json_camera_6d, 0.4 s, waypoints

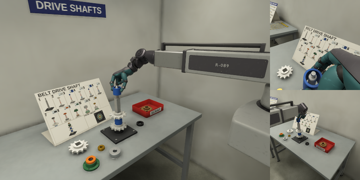R -101 -5 883, -19 97 -15, -92 -12 38, 37, tips 15 18 122, 23 70 123, 6 71 123, -8 29 65, -17 31 56. Base. Camera 560, -1 -94 -33
{"arm": {"position": [-0.101, -0.005, 0.883], "rotation": [-0.349, -0.205, -0.914, -0.918, -0.119, 0.377], "gripper": 0.037, "thumb": [0.015, 0.018, 0.122], "index": [0.023, 0.070, 0.123], "middle": [0.006, 0.071, 0.123], "ring": [-0.008, 0.029, 0.065], "little": [-0.017, 0.031, 0.056]}, "base": [0.000, 0.000, 0.000]}

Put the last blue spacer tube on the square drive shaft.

{"arm": {"position": [-0.100, 0.024, 0.893], "rotation": [-0.350, -0.203, -0.914, -0.918, -0.120, 0.378], "gripper": 0.022, "thumb": [0.017, 0.041, 0.116], "index": [0.022, 0.059, 0.121], "middle": [0.005, 0.060, 0.119], "ring": [-0.008, 0.029, 0.064], "little": [-0.016, 0.031, 0.057]}, "base": [0.000, 0.000, 0.000]}
